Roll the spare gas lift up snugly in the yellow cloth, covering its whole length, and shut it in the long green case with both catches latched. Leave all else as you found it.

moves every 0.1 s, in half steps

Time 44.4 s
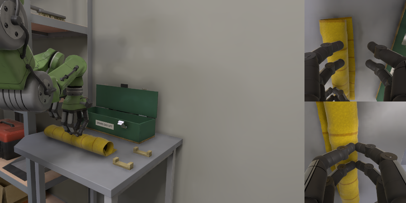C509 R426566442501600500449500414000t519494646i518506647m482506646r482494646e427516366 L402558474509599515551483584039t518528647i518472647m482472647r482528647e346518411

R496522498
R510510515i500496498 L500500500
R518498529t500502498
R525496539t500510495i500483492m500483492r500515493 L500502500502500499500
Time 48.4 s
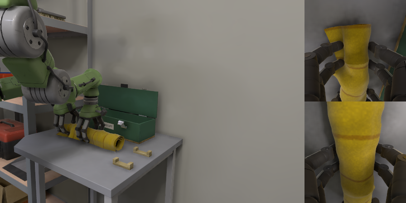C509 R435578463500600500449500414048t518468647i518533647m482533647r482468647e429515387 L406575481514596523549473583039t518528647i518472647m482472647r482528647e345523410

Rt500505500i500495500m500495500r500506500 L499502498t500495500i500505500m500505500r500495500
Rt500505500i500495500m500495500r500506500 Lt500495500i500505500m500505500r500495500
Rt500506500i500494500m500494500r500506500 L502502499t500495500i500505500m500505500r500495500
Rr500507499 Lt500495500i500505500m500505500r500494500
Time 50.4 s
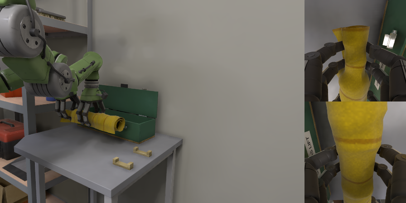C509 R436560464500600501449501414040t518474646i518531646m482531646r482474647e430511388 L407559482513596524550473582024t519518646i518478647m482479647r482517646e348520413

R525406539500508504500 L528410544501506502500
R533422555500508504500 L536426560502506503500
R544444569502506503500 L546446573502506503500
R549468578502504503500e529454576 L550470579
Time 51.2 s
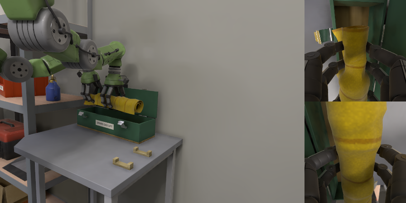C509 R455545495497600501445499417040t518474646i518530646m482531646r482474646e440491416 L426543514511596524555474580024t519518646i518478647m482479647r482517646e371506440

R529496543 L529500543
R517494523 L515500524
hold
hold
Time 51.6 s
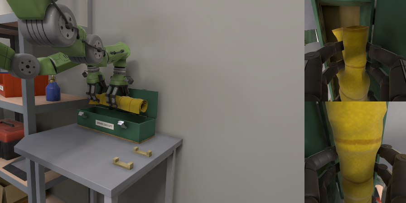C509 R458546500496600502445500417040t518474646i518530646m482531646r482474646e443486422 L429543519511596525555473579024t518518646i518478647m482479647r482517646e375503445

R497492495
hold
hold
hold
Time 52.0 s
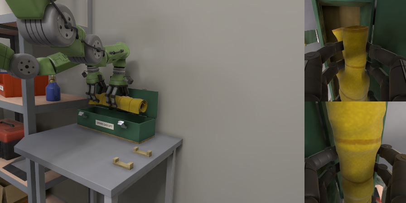C509 R458546500496600503445500417040t518474646i518530646m482531646r482474647e442486422 L429543519511596525555473579024t518518646i518478647m482479647r482517646e375504445

hold
hold
hold
hold
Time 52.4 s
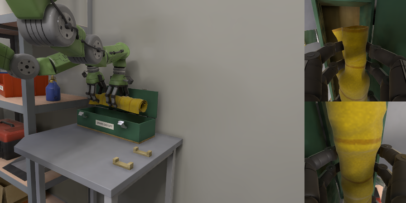C509 R458546500496600503445500417040t519474646i518530646m482531646r482474646e442487422 L429543519511596525554473579024t518518646i518478647m482479647r482517646e375504445

hold
hold
hold
hold
hold
hold
Lr500459475
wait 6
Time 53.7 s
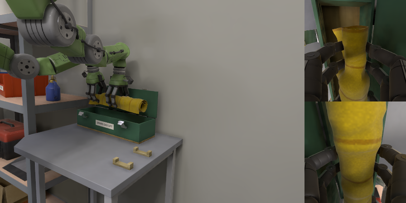C509 R458546500496600503445500417040t519474646i518530646m482531646r482474646e442487422 L429543519511596525554473579024t518518646i518478647m482479647r482517646e375504445

R502504496503500505500 L502504496502500503500
R504520495506502510500 L504512495505502508500
R508538495510502515500 L510520494509502514500
R512546493512502519500t500531487 L516526492512502516500
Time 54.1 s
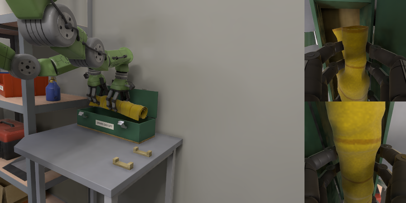C509 R459552500489599507444499417040t519474646i518530646m482531646r482474646e444489420 L431546519504595530557473578024t519518646i518478647m482479647r482517646e376504444

R517546489513500518500 L520528487512500516500
R519540485512500516500 L520526483509500514500
R518532484510500512500 L520522483506500510500
R518526484505500508500 L520520483504500507500
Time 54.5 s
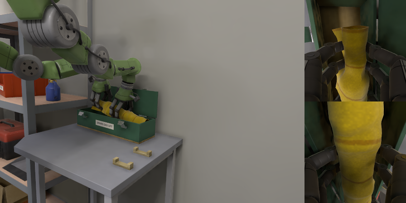C509 R462562498479597514444499417040t519474646i518530646m482531646r482473647e449495416 L435552516495593536559474576024t518518646i518478647m482479647r482517646e380504442

R516518485503500505500 L516518485504500502500
R513512487t500530487i500457480m500456480r500543478 L511514488
R510494489t500521493i500467488m500466488r500532487 L506508491
R508470490t500507498i500484496m500484496r500513496
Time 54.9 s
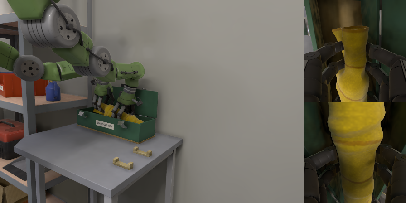C509 R465564496477596514444499417040t519474646i518530646m482531647r482473647e450496415 L438555514494593537560473576024t518518646i518478647m482479647r482517646e382505441

R509456492t500491501i500504500m500504500r500492500
R508454490t500488500i500508500m500507499r500489499 L493500497m500543475
R510452489t500489500i500509500m500507499r500490499 L492510503496500493500t500470485
R509456487 L492520510493500485500i500544475
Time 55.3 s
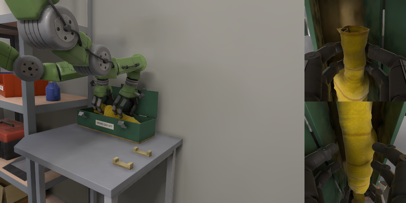C509 R467555495478596515444500417060t519461646i518538646m482538646r482462646e451496413 L437557515496594535559474576016t519514644i518482645m482481646r482514645e382505441

R504464488500500500500t500499500i500501500m500501500r500498500 L493532519489500476500t500473486i500542476
R501466490t500503500i500497500m500497500r500503500 L491544520487500473500t500481490i500530482m500533480r500471482
R493466493503502493500t500509500i500491500m500491500r500509500 L488546519489500476500m500533480
R485466495507502489500t500512500i500488500m500488500r500512500 L490540514493500481500i500530482
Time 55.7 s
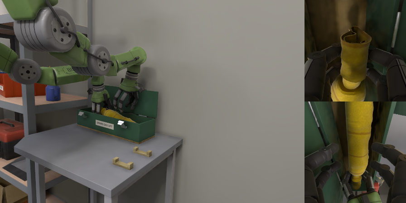C509 R468549493479596517443502418056t519464646i518536647m482535646r482464646e451496412 L436566518509595529555471578000t519508642i518492642m482489644r482505642e377508443

R479470497509502485500t500512500i500488500m500488500r500512500 L491538508495498484500t500479489i500531481m500534479r500471481
R480474498509500485500t500511500i500489500m500489500r500511500 L493534504
R479476501509502485500t500507498i500489497m500489497r500511497 L494532502498498494500i500531480m500535478
R479476501509502485500t500501500i500499500m500499500r500501500 L496528500497500495500i500531480m500534479
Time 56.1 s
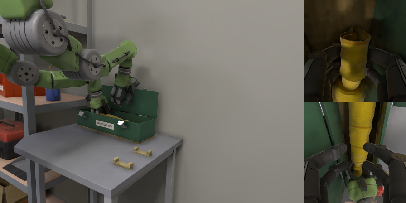C509 R463543494492597524443515419025t519479645i518520645m482520645r482480645e445499408 L435575520516595526553469579000t519508643i518492643m482489644r482505642e375510444

R479478501508502483500t500501500i500498500m500499500r500501500 L497516499498500497500t500490494i500519489m500522488r500484490
R481478503511502484500t500511497i500485495m500486496r500514496 L497502499t500499499i500506498m500509497r500497499
R481476503511502484500t500500501i500499501m500500501r500500501 L499488498t500514503i500487503m500490502r500516504
R479476501509502485500t500503500i500494499m500494499r500506499 L498478497t500518504i500481504m500484503r500522505
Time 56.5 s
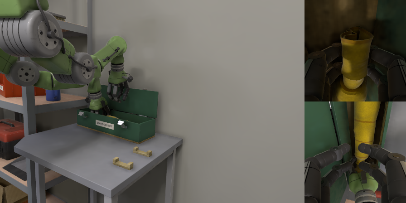C509 R460538495503595531445528421016t519482645i518514645m482515645r482484645e440502404 L435576520517595525552469580012t519515645i518487645m482484645r482512644e374510445

R481476500509502485500t500495502i500508503m500507503r500493503 L498472497t500519503i500479503m500482503r500522504
R481478500511502484500 L499468498t500512501i500485501m500488501r500513501
R479478501511502484500 L501466497i500496500m500497500r500503500
R481478503509502485500r500498500 L501462497t500502500i500498500m500498500r500505500
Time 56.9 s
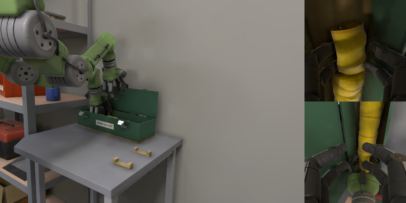C509 R456533496514591538447540425024t519480646i518520647m482520647r482480647e435505401 L435570520517595526552469579043t519531647i518472647m482471647r482525646e374510444

R481478503508502483500 L501452497t500499499i500498499m500498499r500507500
R479476501510502482500 L499444498m500498499
R480478498511502484500 L497440495r500508500
R481478500509502485500 L492442491t500499500i500501500m500501500r500502500
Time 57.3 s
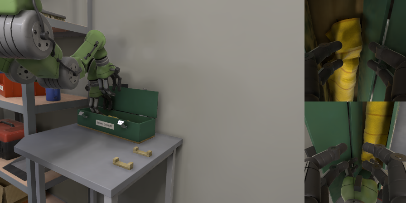C509 R453529497526586544452551429025t519480646i518520647m482520647r482479646e431506399 L434558520517595526552469579044t519529646i518470646m482470646r482531646e374508444

R484482501509502487500 L477448491r500499500
R489486502506500491500 L461456491r500498500
R493492500504500495500 L451458491r500498500
L455460488
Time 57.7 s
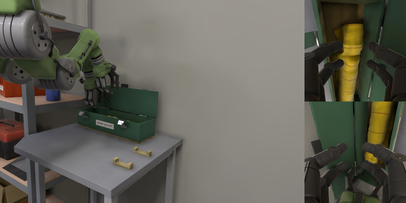C509 R451527498531583547454556431025t519479646i518520647m482520647r482479646e429507398 L427549518517595526552469579042t519529646i518471646m482471646r482530646e371508442

L469474491
hold
hold
hold
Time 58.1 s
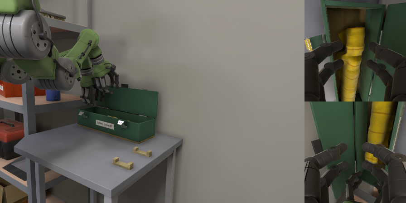C509 R451527497531583547454556431025t519479646i518520647m482520647r482479646e429507398 L424547517517595526552469580042t519529646i518471646m482471646r482529646e369508442

hold
hold
R500496496
hold
hold
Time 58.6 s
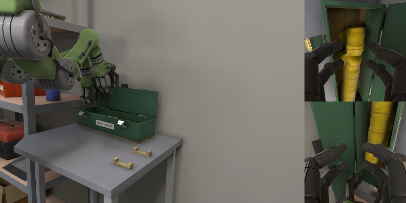C509 R451526497531583547454556431025t519479646i518520647m482520647r482479646e429507398 L424547517517595526552469580042t519529646i518471646m482471646r482529646e369508442

hold
R507512496497500502500t500505500i500495500m500495500r500504500
R515526493490500506500
R531550490481500512500t500505500i500495500m500495500r500504500
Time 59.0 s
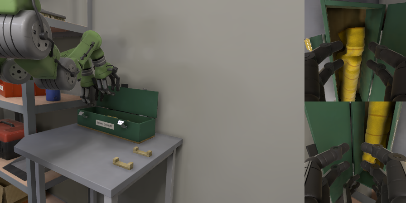C509 R452529497529585544453553429018t519483646i518517647m482517647r482482646e430507398 L424547517517595526552469580042t519529646i518471646m482471646r482529646e369508442

R544570487476500515500t500505500i500495500m500494500r500505500
R551586484471500518500t500505500i500495500m500494500
R551586484472500520500t500505500i500495500m500494500r500505500
R545582486476500518500t500505500i500495500m500494500r500505500
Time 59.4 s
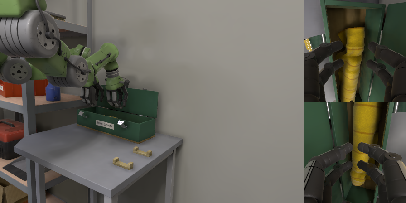C509 R463548494516596525448530420005t519490646i518511647m482510647r482487646e436505403 L424547517517595526552469580042t519529646i518471646m482471646r482529646e369508442

R537574488478500514500t500505500i500495500m500494500r500505500
R523564492486500509500t500505500i500495500m500495500r500505500
R511556495493500504500i500495500r500505500
R504546495r500505500
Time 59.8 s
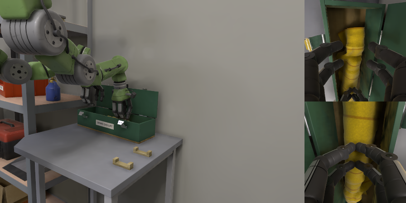C509 R467562492511598515446519418000t519494647i518507648m482506648r482492647e441503407 L424547517517595526552469580042t519529646i518471646m482471646r482529646e369508442

R502534499502500499500t500508496i500488494m500488494r500510495
R503520505508500495500t500505498i500493497m500492497r500506497
R507510512514500491500t500515493i500480490m500479489r500519490
R509508514517500489500t500525485i500467478m500466477r500533478
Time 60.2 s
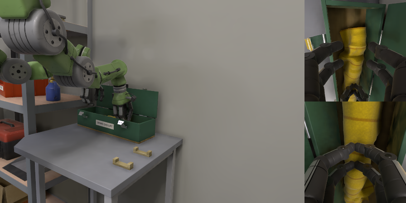C509 R469564495515596522447526419000t519494647i518505646m482503646r482493646e440505406 L424547517517595526552469580042t519529646i518471646m482471646r482529646e369508442

R508506516517500489500t500530480i500461470m500460469r500540470
R508506516517500489500i500462471r500540471
R508504516517500489500m500462470
R507504515519500488500
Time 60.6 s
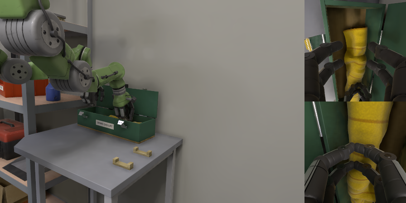C509 R471565499522592533450540423000t519495646i518504645m482502646r482493646e439508403 L424547517517595526552469580042t519529646i518471646m482471646r482529646e369508442

R507500515517500489500
R503488505512500493500
R496472498
R484446494505500497500
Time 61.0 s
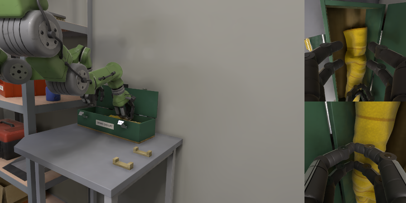C509 R471561500526588539452547426000t519495646i518504645m482502646r482493646e438511400 L424547517517595526552469580042t519529646i518471646m482471646r482529646e369508442

R472428494505500497500t499528481i500463472m500463471r500539472
R459412495508500495500t499519488i500473482m500474481r500529481
R451404498510500494500t500499496i500497495m500498495r500506494
R447406498510500494500t500485500i500515501m500517501r500488500
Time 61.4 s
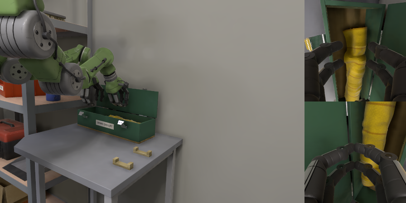C509 R464545500529585544453553429000t518494646i518504645m482504645r482493646e434510398 L424547517517595526552469580042t519529646i518471646m482471646r482529646e369508442

R450412499510500494500t500484501i500518502m500519501r500485501
R462432500508500495500m500516502
R476454499505500497500t500495501i500508501m500508501
R489478498t500499500
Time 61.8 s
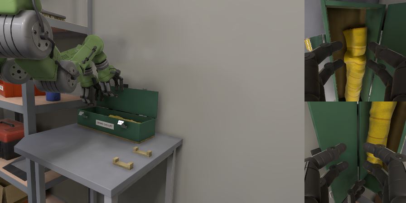C509 R456530500532581549456559432027t518478647i518521647m482521647r482479646e430509398 L424547517517595526552469580042t519529646i518471646m482471646r482529646e369508442

Rr500499500
Rt500501500
Ri500499500m500499500
R500496500502500499500t500501500r500501500 L500496496
R500488507507500496500 L496490490
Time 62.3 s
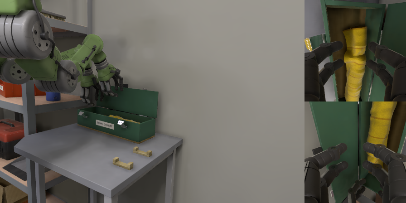C509 R456530500533580550456559433026t518479647i518521647m482521647r482479646e430509398 L424547517517595526552469580042t519529646i518471646m482471646r482529646e369508442

R503476517512500493500 L489484483
R506462532520500487500 L478480462497500502500
R509452544527500483500 L466480439493500504500
R518462550524500485500 L458482422490500506500
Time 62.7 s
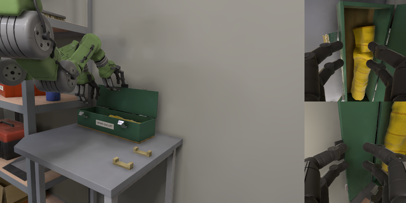C509 R458522509540569561462573443025t518479647i518521647m482521647r482479646e429509399 L419543508515596523553472580041t519529646i518471646m482471646r482529646e366509437

R524478549517500489500 L454484416488500507500
R526500545 L456486419488500507500
R525514536 L461490427490500506500
R516522521 L471492447492500505500
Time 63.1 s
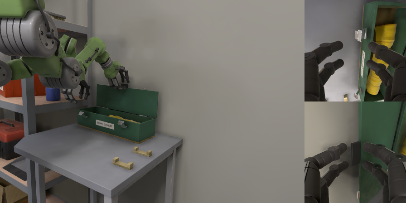C509 R463522518542565564464576446025t518479647i518521647m482521647r482479646e431506404 L410540493511598517554480582041t519529646i518471646m482471646r482529646e359510428

R505526504 L480496465494500506500
R492518484 L491498482
R481506467
R473498453
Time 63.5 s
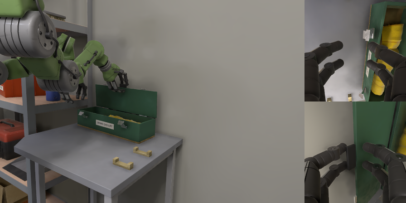C509 R460525514542564564465576446026t518479647i518521647m482521647r482479646e430509402 L408540490509598515554482582041t519529646i518471646m482471646r482529646e358510425

R468496449
R466496446
R464504443
R464518443 L501498497
